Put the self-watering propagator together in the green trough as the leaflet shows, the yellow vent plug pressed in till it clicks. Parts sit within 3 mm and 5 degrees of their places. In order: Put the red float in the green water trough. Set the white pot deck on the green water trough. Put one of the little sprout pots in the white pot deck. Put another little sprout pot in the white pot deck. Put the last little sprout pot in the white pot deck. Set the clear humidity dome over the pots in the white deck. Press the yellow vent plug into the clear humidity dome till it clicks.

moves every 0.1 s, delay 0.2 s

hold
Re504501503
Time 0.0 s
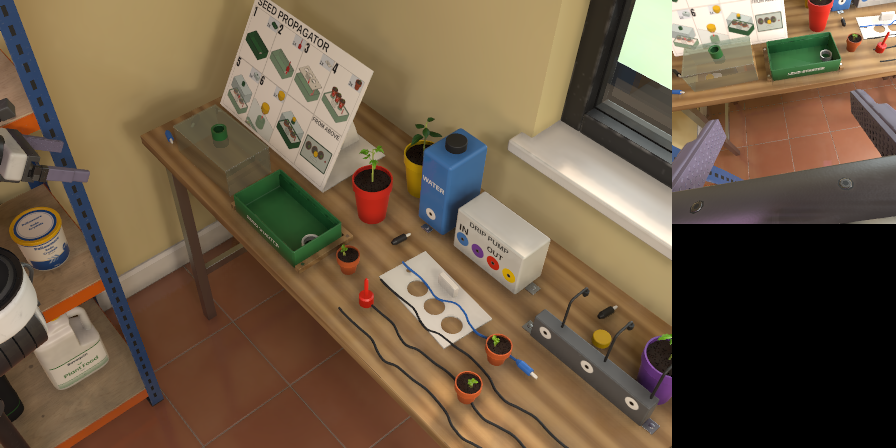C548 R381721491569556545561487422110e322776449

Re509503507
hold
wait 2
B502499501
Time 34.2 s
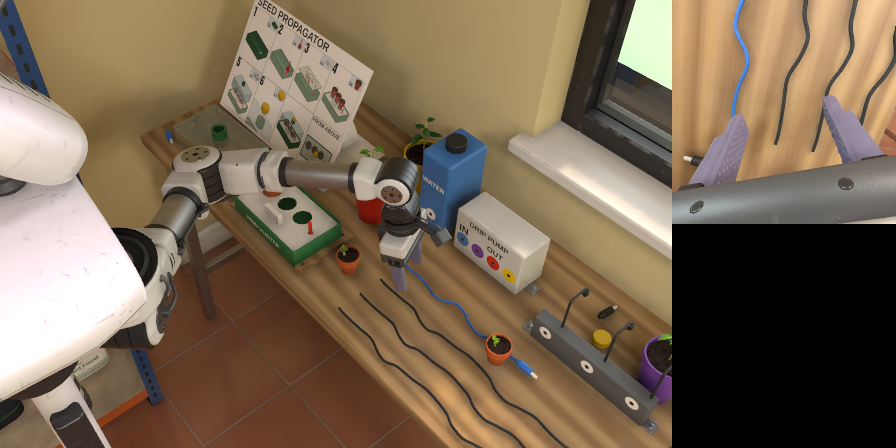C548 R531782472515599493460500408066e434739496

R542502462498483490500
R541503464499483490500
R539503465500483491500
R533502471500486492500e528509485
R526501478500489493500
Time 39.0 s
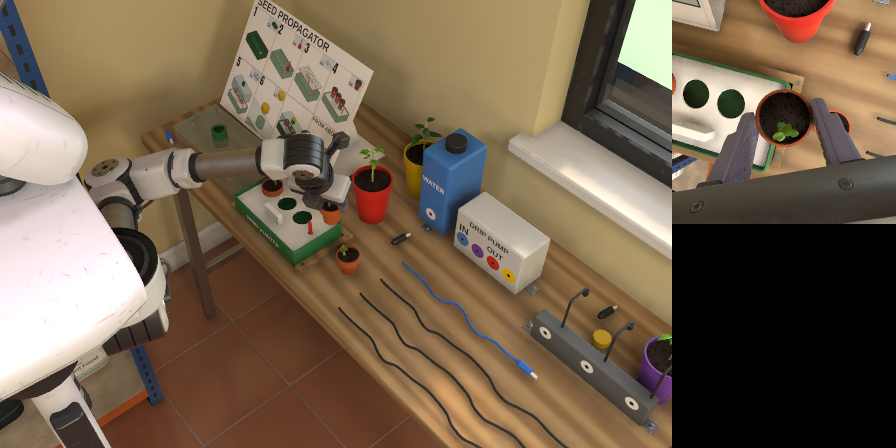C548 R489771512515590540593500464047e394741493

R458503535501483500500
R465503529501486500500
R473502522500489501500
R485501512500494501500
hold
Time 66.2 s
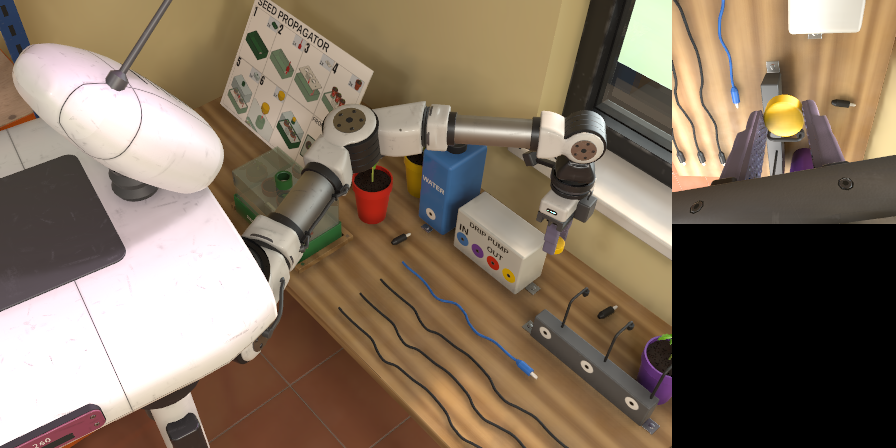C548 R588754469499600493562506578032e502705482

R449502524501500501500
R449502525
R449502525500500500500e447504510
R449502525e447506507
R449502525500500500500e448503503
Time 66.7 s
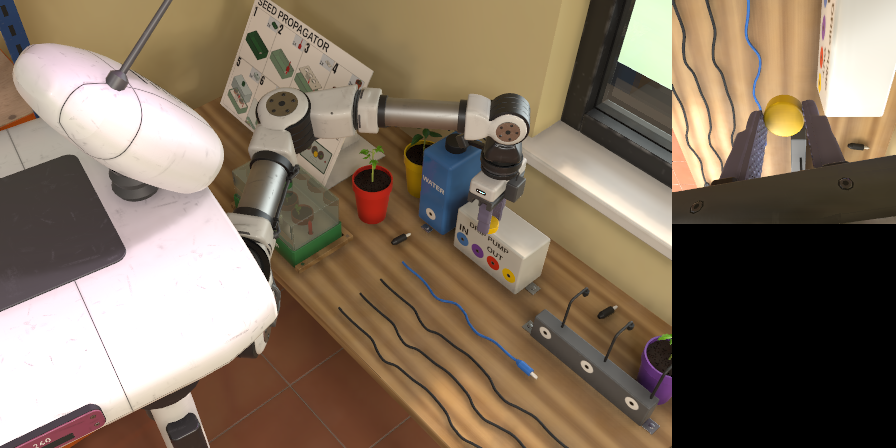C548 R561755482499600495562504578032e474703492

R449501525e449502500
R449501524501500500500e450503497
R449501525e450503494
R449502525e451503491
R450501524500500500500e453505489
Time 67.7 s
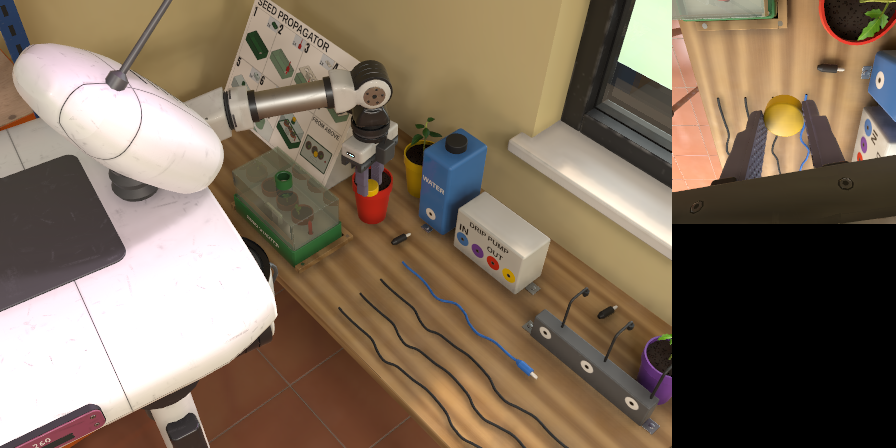C548 R507756509500600496562503578032e423708487

R450501525
R450502524501500500500
R452502524e474507482
R459501520
R469501515500500500500
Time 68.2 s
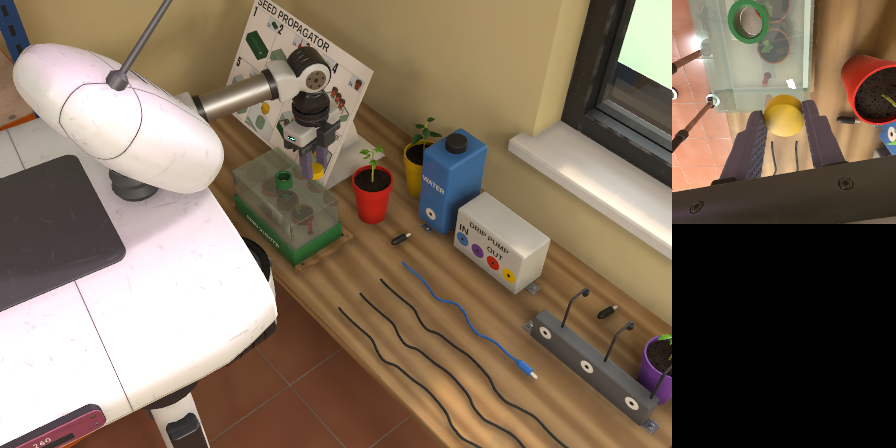C548 R480757521501600497562502578032e405710477

R483501509
hold
hold
hold
R494510502499500503500
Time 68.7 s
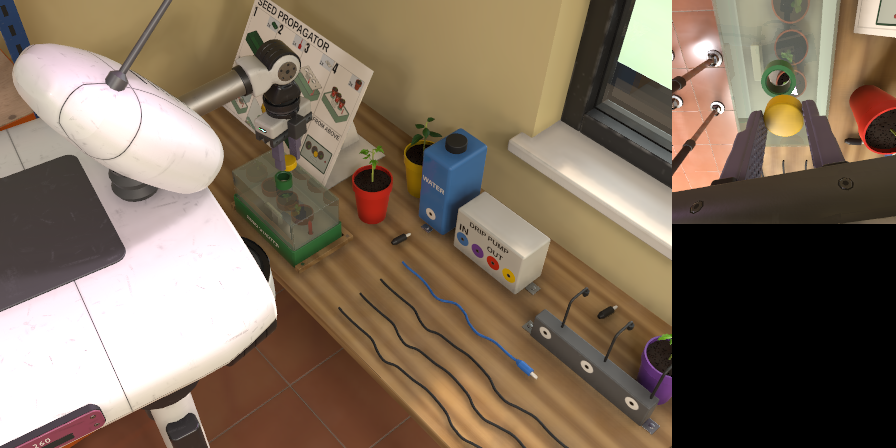C548 R469758527501600497562501578032e399711473

R489520505498500505500
R491522505498500504500
R496519503
R499515501
R500512500
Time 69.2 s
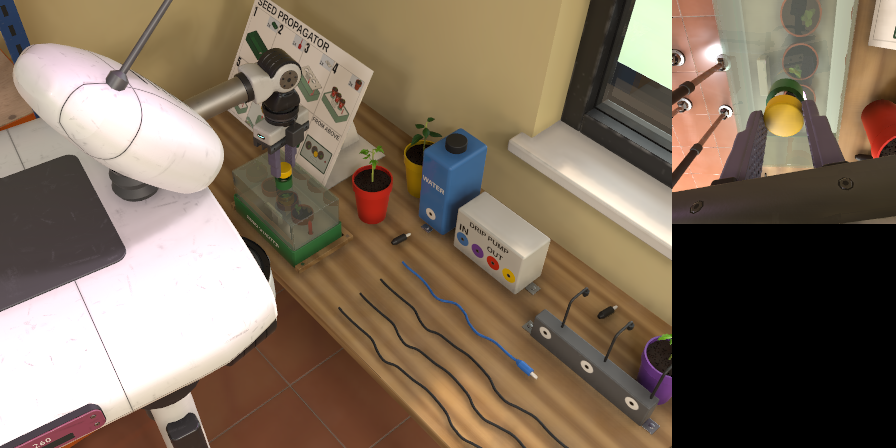C548 R466765529496600495562506578032e399713474

R501511499
R501515499
R501516499
hold
R501515500
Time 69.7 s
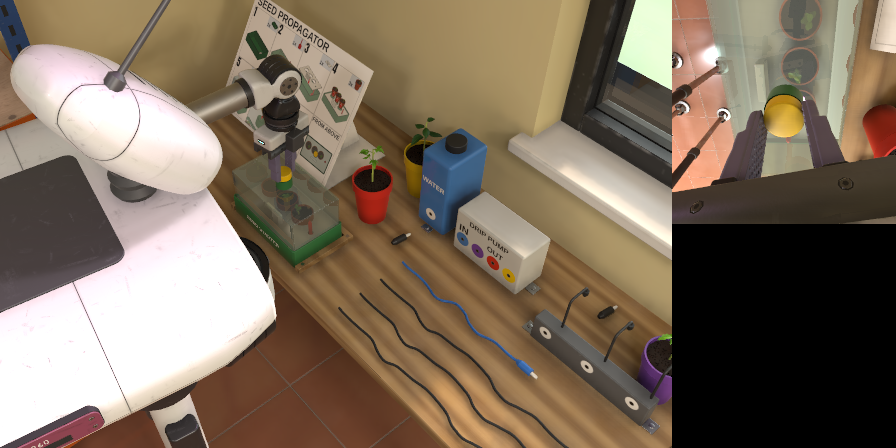C548 R466767529496600497562505578032e399714474

hold
R501510500
R500505499
R500500499
R500496499
R500495500
R500496500
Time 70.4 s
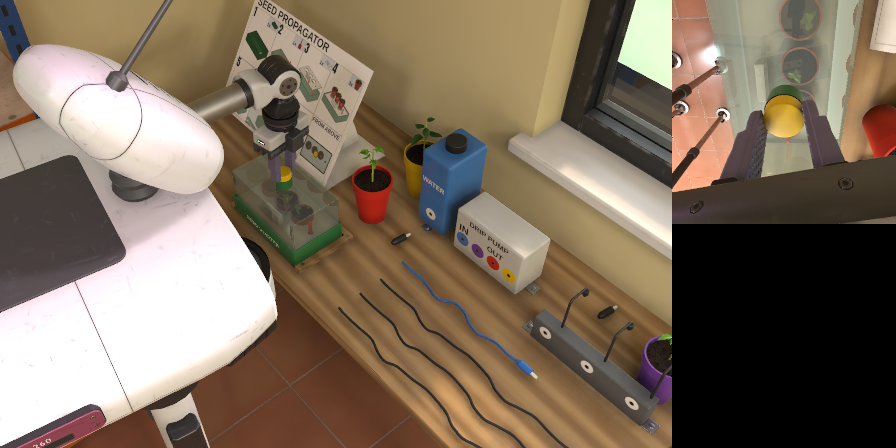C548 R466767529496600496562506578032e399714473

hold
hold
R500501500
R500502500
R500502500
R500502500500500500524
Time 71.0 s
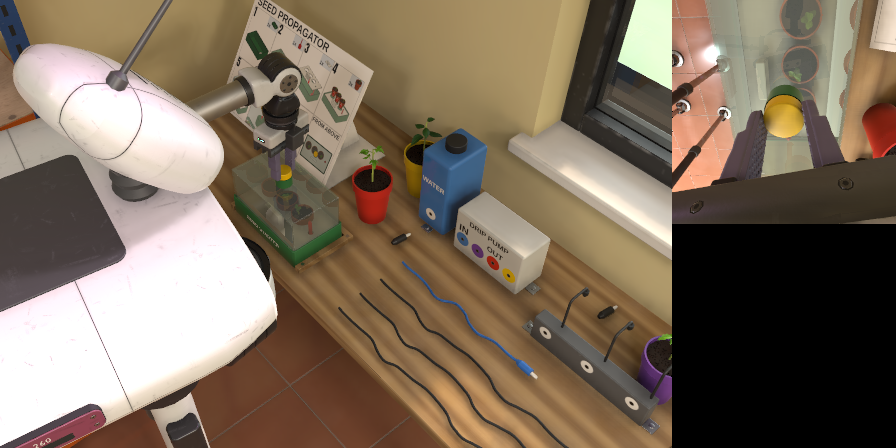C548 R466766529496600496562506578032e399714473

hold
hold
hold
hold
hold
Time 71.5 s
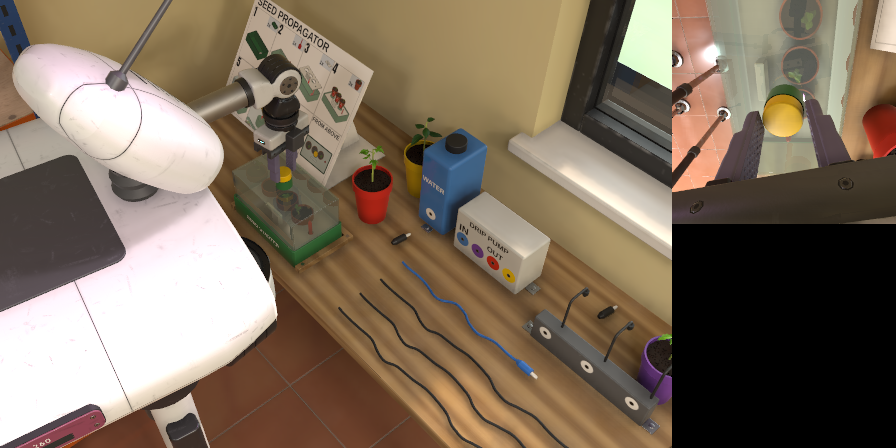C548 R466767529496600496562506578045e399714473

R500498500500500500524
R500488500
R500476500
R500465501
R501460502e506468499
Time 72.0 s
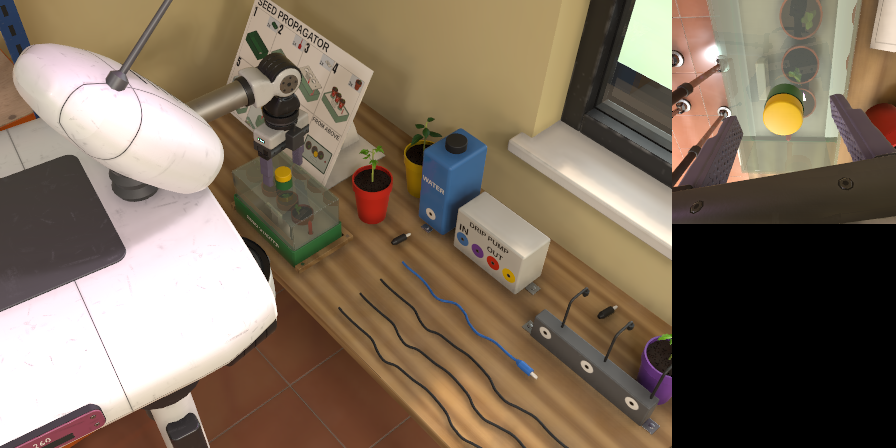C548 R466765529496600496562506578080e399713473

R502458502e508465499
R503460503
R502467503
R501476502
R501487501
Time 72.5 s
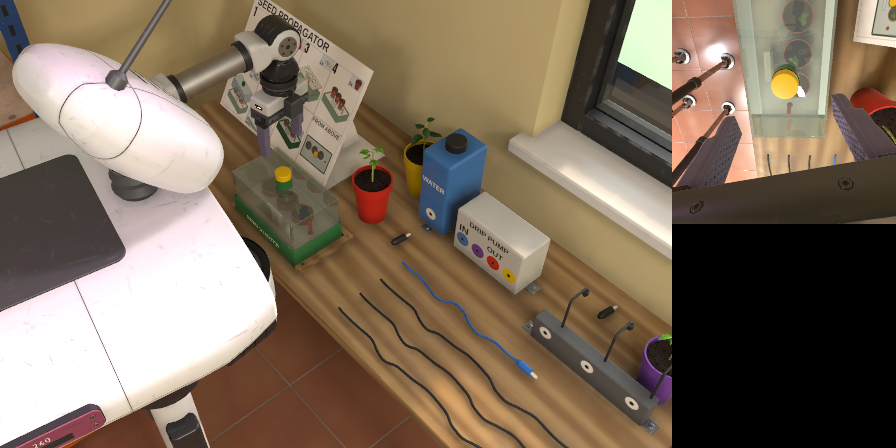C548 R467745530496600496562506578080e402700473

R501495500
R500500500
hold
hold
hold
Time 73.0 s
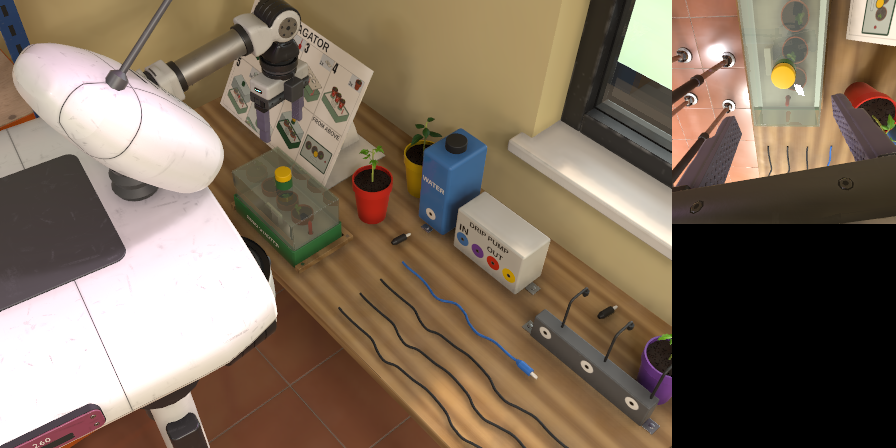C548 R467738530496600496562506578080e404696473

hold
R500500500
hold
hold
hold
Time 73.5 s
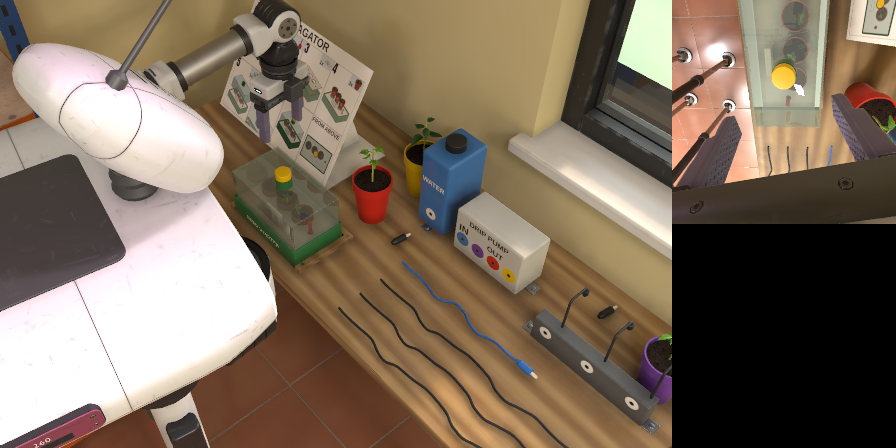C548 R467738530496600496562506578080e403696473

hold
hold
hold
hold
hold
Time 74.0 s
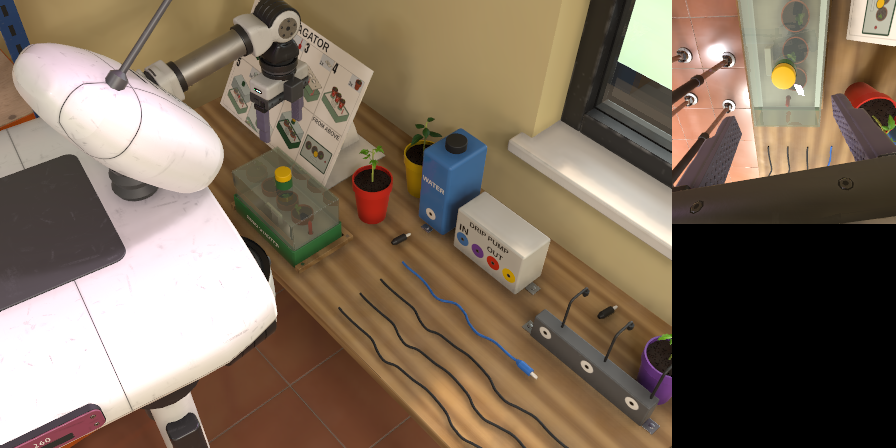C548 R467738530496600496562506578080e404696473

done
